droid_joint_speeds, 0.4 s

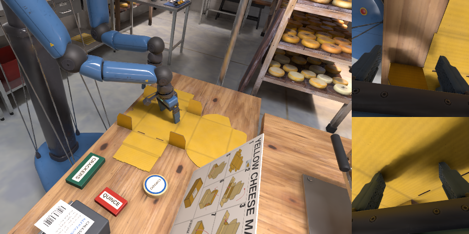R joints -27 21 67 9 -75 -35, 539 55 18, 14 25 -96, -87 49 0, 94. L joints -8 -5 107 0 -102 -81, 400 168 43, 0 0 -100, 100 1 0, 94. Torso joints 736. Base. Camera 770 -690 643, -20 75 -63, 93 36 13

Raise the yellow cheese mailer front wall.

[0.00, 0.00, 0.01, 0.00, 0.00, 0.00, 0.00, 0.00, 0.01, -0.02, 0.00, 0.01, 0.00, 0.00, 0.000, 0.000, 0.000, 0.000]
